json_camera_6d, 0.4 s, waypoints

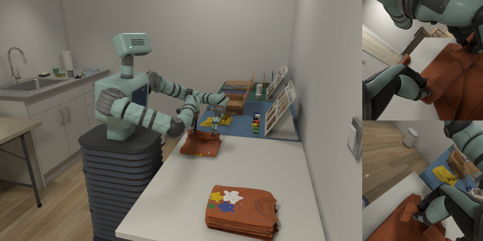R 70 60 1579, -2 98 19, 29 -18 94, 3, tips 12 25 105, 18 39 104, 5 41 106. L 191 71 1533, -2 98 19, 30 -18 94, 1, tips 13 -31 105, 18 -45 105, 5 -45 106. Base. Camera 690, -3 -94 -35
{"right": {"position": [0.070, 0.060, 1.579], "rotation": [-0.956, -0.079, 0.281, 0.291, -0.176, 0.940], "gripper": 0.003, "thumb": [0.012, 0.025, 0.105], "index": [0.018, 0.039, 0.104], "middle": [0.005, 0.041, 0.106]}, "left": {"position": [0.191, 0.071, 1.533], "rotation": [-0.954, -0.073, 0.291, 0.299, -0.179, 0.937], "gripper": 0.001, "thumb": [0.013, -0.031, 0.105], "index": [0.018, -0.045, 0.105], "middle": [0.005, -0.045, 0.106]}, "base": [0.000, 0.000, 0.000]}

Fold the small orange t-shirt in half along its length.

{"right": {"position": [0.070, 0.061, 1.577], "rotation": [-0.957, -0.079, 0.281, 0.291, -0.175, 0.941], "gripper": 0.000, "thumb": [0.016, 0.057, 0.090], "index": [0.015, 0.021, 0.094], "middle": [0.004, 0.031, 0.099]}, "left": {"position": [0.190, 0.073, 1.533], "rotation": [-0.954, -0.079, 0.289, 0.299, -0.184, 0.936], "gripper": 0.000, "thumb": [0.017, -0.063, 0.089], "index": [0.016, -0.027, 0.095], "middle": [0.004, -0.034, 0.100]}, "base": [0.000, 0.000, 0.000]}
